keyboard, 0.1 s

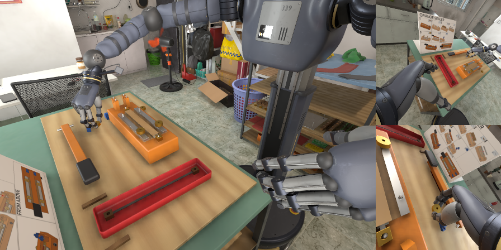R -345 377 621, 0 100 0, -22 0 -97, 19, tips 15 29 124, 24 63 125, 6 63 125, -10 43 56, -22 42 51. L 147 187 213, -19 57 80, 92 -18 34, 96, tips 15 12 123, 21 -106 124, 4 -106 125, -13 -107 122, -28 -104 102. Base. Camera 441, -2 54 84, 100 3 0

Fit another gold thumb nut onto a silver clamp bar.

R> d7 r14 w1 q8 x15
